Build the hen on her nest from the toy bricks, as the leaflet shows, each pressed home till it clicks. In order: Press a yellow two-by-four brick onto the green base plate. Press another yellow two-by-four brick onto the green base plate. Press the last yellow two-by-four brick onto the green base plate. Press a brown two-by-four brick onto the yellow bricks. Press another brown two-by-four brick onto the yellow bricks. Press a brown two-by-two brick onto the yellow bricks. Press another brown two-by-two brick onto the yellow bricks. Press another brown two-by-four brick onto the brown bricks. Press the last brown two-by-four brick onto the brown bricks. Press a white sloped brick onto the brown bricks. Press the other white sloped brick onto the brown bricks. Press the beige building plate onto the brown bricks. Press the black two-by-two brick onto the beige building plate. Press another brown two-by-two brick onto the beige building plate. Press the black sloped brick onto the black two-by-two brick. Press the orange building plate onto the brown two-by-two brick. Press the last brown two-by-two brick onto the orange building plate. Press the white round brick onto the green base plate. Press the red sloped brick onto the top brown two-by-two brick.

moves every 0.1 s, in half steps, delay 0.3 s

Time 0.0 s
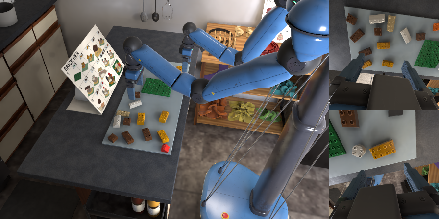C545 R536736573500600500525500597094e601695530 L471704478500600500525500597094e538670442

hold
L504512492
L507530483
L515544463
L524552439
L533554422
L536550412
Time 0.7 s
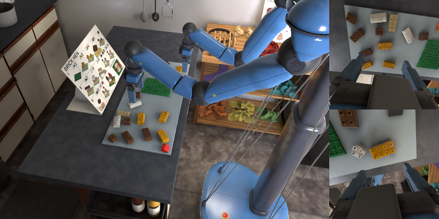C545 R536737573500600500525500597094e601695530 L473709474500600500525500597094e541674439

L537546410
L537540410
L539536409
L539530407
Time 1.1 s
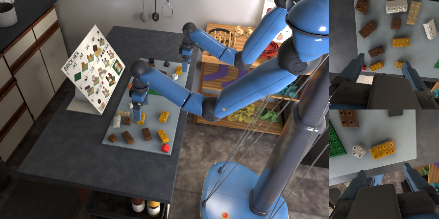C545 R536736572500600500525500597094e601695530 L480721455500600500525500597094e552685428

L538526405
L538524405
L539520403
L539514403
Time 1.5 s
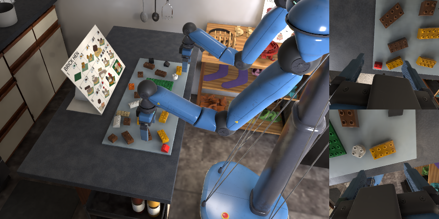C545 R536737573500600500525500597094e601695530 L488727434500600500525500597094e563692418

L539512403
L540512405
L541512402
L539508403
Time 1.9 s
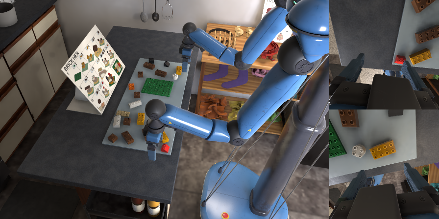C545 R536737573500600500525500597094e601695530 L498732410500600501525499597094e573696411

L538504405
L537502410
L531500422
L523500442
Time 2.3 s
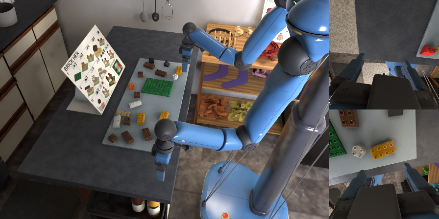C545 R536737573500600500525500597094e601695530 L505733392500600501525499597094e580697407

L513500464
hold
hold
hold
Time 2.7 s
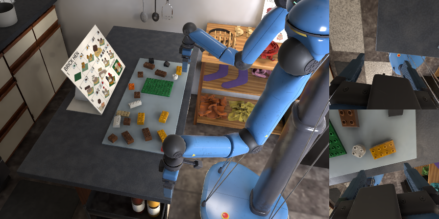C545 R536736572500600500525500597094e601695530 L511733378500600501525500597094e582698405

hold
B501499500
B505494502
L500500500 B511486504
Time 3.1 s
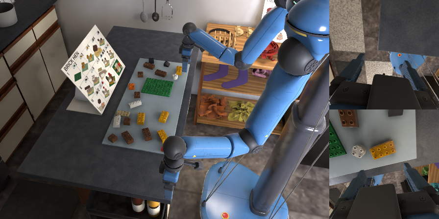C545 R536737573500600500525500597094e601695530 L511733378500600500525500597094e582698405

B519477507
B525470509
B530465510
B532462511
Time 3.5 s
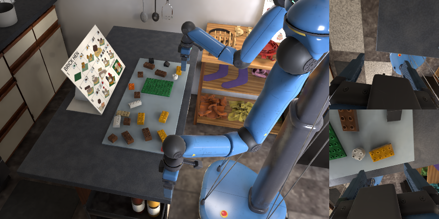C545 R530736579500600501524499597094e597695536 L508733384500600501524499597094e580698411

B532462511
B529465510
B525470509
B520477508
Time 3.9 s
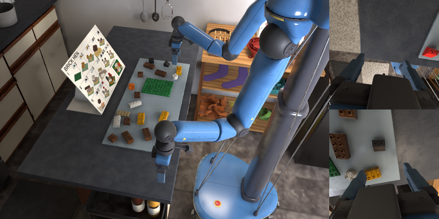C545 R518737594500600500521500598094e585695554 L501733399500600500521500598094e572698428

B513485505
L503500495
hold
hold
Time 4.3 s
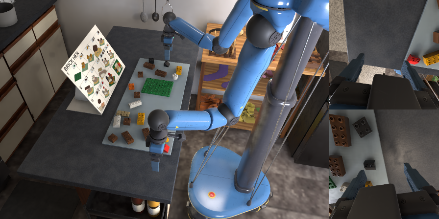C545 R509737604500600500519500598094e577695565 L497733409500600500519500598094e567698440

hold
hold
hold
hold
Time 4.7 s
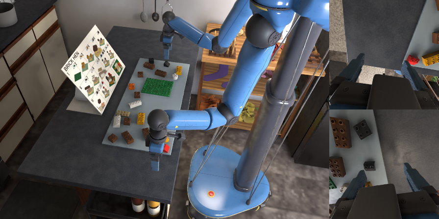C545 R509736603500600500519500598094e577695565 L498733407500600500519500598094e567698440

hold
hold
hold
R514496476500498500469
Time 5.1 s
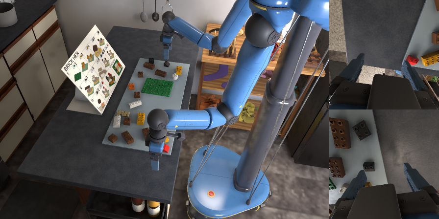C545 R509737604500600500519500598094e577695566 L497733409500600500519500598094e567698440

R529496453500496500500
R543496433500492500500
R550498421500490500500
R553508416500492500500
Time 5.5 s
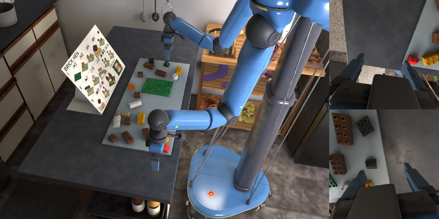C545 R512736599500600500517500599094e581696563 L497733408500600500519500598094e567698440

R548518423500492500500
R536524441
R525524461498496499500
R512516482
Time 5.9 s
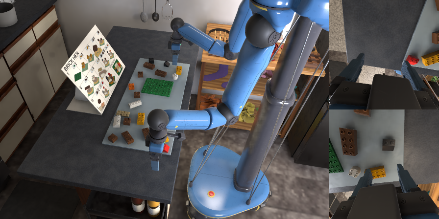C545 R522738581500600501510499599063e595699554 L497733408500600500519500598094e567698440

hold
hold
hold
R500508500
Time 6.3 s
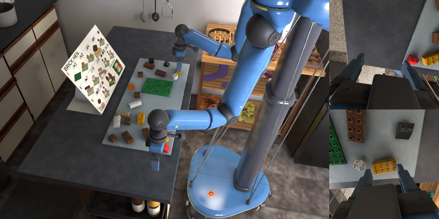C545 R526741576500600500509500600063e600699552 L497733408500600500519500598094e567698440

R500516500
R500516500501500502500
R500512500501500502460
R500506500500500500460
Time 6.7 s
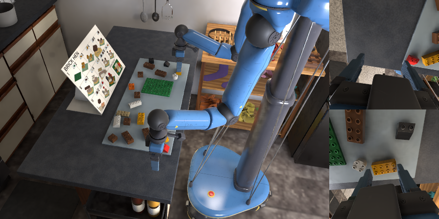C545 R526743576500600500509500600063e600699552 L497733408500600500519500598094e567698440

R500502500500500500460
hold
R500500500500500500490
R500500500500500500490
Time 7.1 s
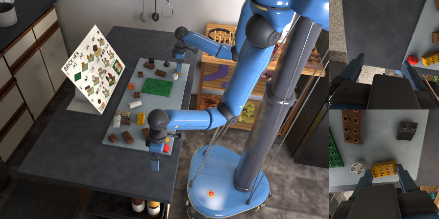C545 R526744576500600500509500600057e601699552 L497733408500600500519500598094e567698440

R500500500500500500490
hold
R500494500
R500472500
R497450497500496500500
R480454472500474500500
R461470446500450500500
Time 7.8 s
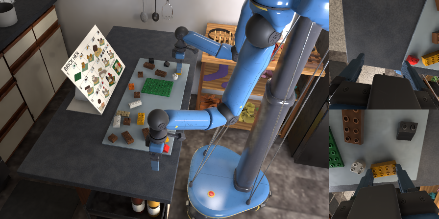C545 R526743576500600500509500600057e600699552 L497733408500600500519500598094e567698440

R450482432500438500500
R449490429499434498500
R448496427499434498500
R446498427498434501500
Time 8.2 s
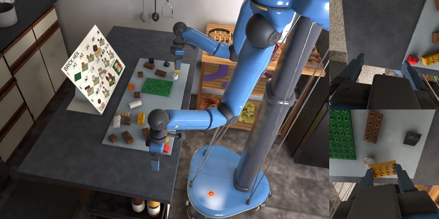C545 R520735568499600500483499599057e594699553 L497733408500600500519500598094e567698440

R446498427499432502500
R448498427499432502500
R448502427498432501500
R448506427498434501500
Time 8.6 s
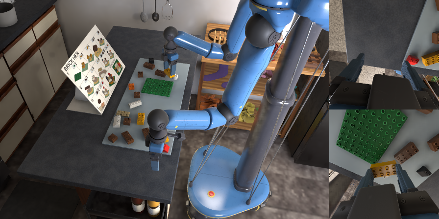C545 R508734552500600500437500578057e583697552 L497733408500600500519500598094e567698440

R454512435500442500500
R464520449500454500500
R480524472498474501500
R494522493
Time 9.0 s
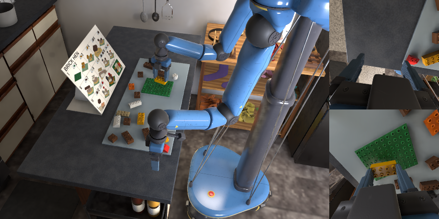C545 R495736535500600500405500532057e572694547 L497733408500600500519500598094e567698440

R502512501
hold
hold
R500500500
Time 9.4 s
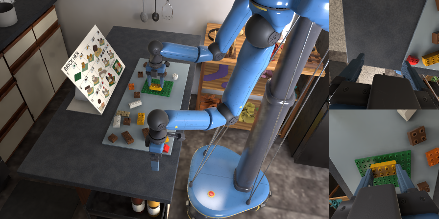C545 R492740531500600500402500521057e570693546 L497733408500600500519500598094e567698440

R500502500
R501506502
R502508501500502500500
R502510501
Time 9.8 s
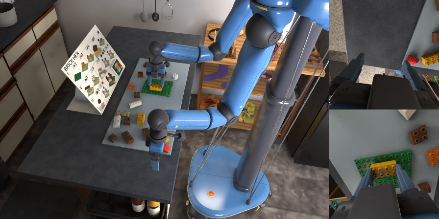C545 R492740531500600499402500521057e570693546 L497733408500600500519500598094e567698440

R500510500
R500512500
R500516500
R500526500
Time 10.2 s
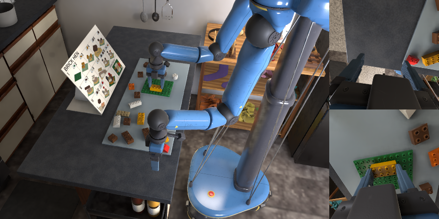C545 R493742532500600499402500522057e570694546 L497733408500600500519500598094e567698440

R500534500
R500532500
R500528500
R500514500
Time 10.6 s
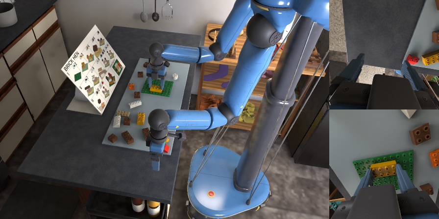C545 R493743532500600500402500522057e570693546 L498733408500600500519500598094e567698440

R500500500
R500498500
hold
hold
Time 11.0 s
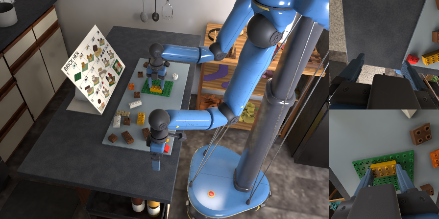C545 R493743532500600500402500522057e571694546 L497733408500600500519500598094e567698440

hold
hold
hold
R498498501
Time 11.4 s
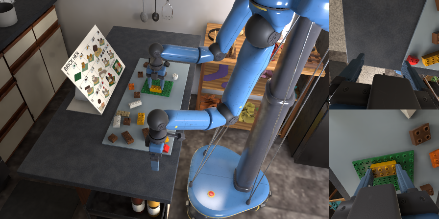C545 R493743532500600500402500522057e571694546 L497733408500600500519500598094e567698440

hold
R501498502
hold
hold
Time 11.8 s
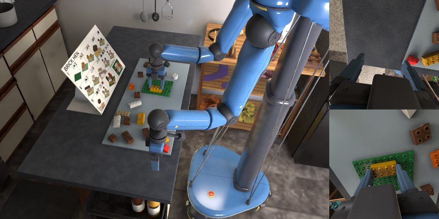C545 R492743532500600499402500522057e571694546 L497733408500600500519500598094e567698440

hold
R500502500
R500504500500500500510
hold
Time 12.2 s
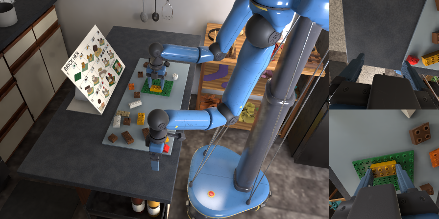C545 R493743532500600499402500522057e571694547 L497733408500600500519500598094e567698440

hold
R500502500
hold
hold
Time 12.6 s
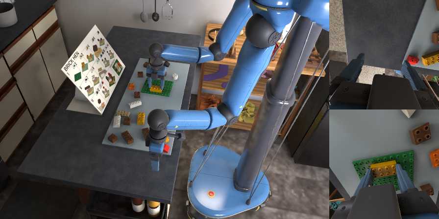C545 R493743532500600500402500522057e571694547 L497733408500600500519500598094e567698440

R500498500
R502490499
R501480496500500500464
R506474474
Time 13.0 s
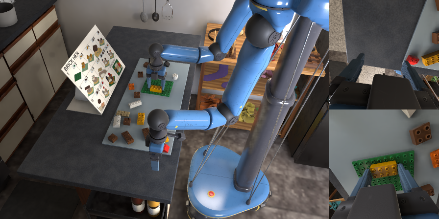C545 R493743532500600499402500522067e571694547 L497733408500600500519500598094e567698440

R511474448500502500500
R516482426500504500500
R518492411500504500500
R521498404500504500500
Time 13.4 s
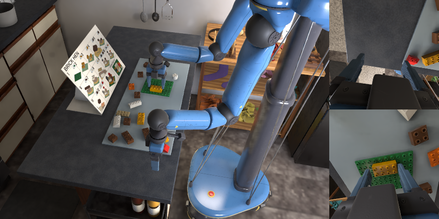C545 R493739528500600499402500522060e570693545 L497733408500600500519500598094e567698440

R520500402500506500500
R521500404500506500500
R521500406500504500500
R519504413498504501500
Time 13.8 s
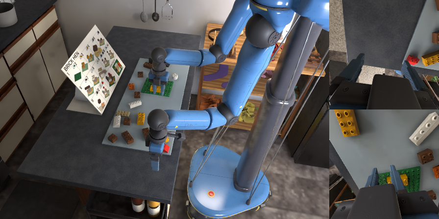C545 R498737505500600500403500526031e570692538 L497733408500600500519500598094e567698440

R517510421
R513514439500502500500
R508516459500502500500
R503512481
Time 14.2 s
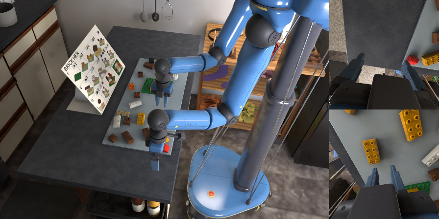C545 R501738488500600500404499529031e568690530 L497733408500600500519500598094e567698440

hold
hold
hold
R502508499
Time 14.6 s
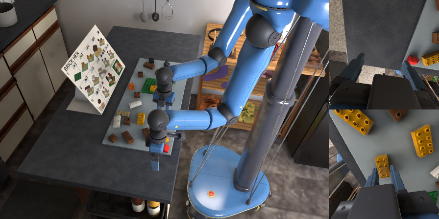C545 R503741480500600501405499530031e567689527 L497733408500600500519500598094e567698440

R502514499499502498500
R502514499
R500510500500500500469
R501508502
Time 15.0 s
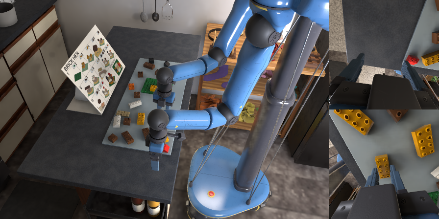C545 R503742480500600500405500530031e567689527 L497733408500600500519500598094e567698440

hold
hold
hold
hold
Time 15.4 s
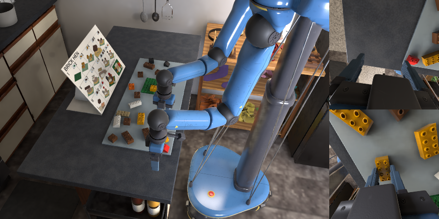C545 R503745481500600500405500530031e567689528 L497733408500600500519500598094e567698440

hold
hold
R499494498
R499470498
R500448506500504500500
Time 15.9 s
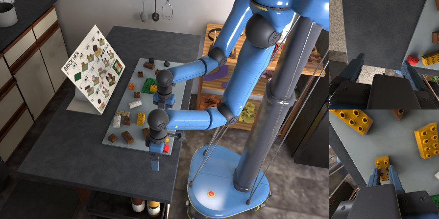C545 R503745481500600500405500530025e567689528 L497733408500600500519500598094e567698440

R498450533500520500500
R493464562500538500500
R490478583500552500500
R491490591499558498500
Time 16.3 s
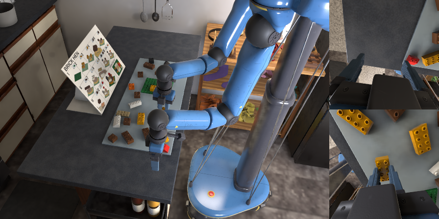C545 R503736483500600500407500537025e568689529 L497733408500600500519500598094e567698440

R489496594499558498500
R489496594502560499500
R489496594502560499500
R489496594502558499500
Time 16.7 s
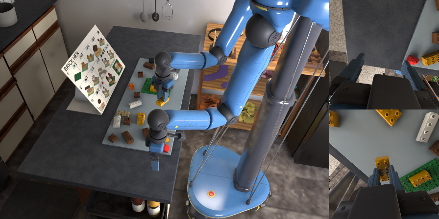C545 R500733505500600499434501575025e570692537 L497733408500600500519500598094e567698440

R491498593502558499500
R489500594501560502500
R489502594500560500500
R491504591502558499500
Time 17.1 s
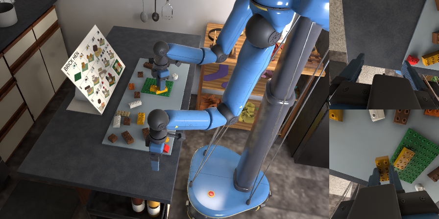C545 R498732523500600500469500595025e573694544 L497733408500600500519500598094e567698440

R490514581502550499500
R492522564502540499500
R497526536500522500500
R499526511501508502500
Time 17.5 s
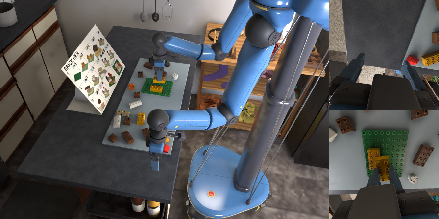C545 R496734545500600499515500599025e573695550 L497733408500600500519500598094e567698440

R500522500
R501518498
R502510499
R500504500
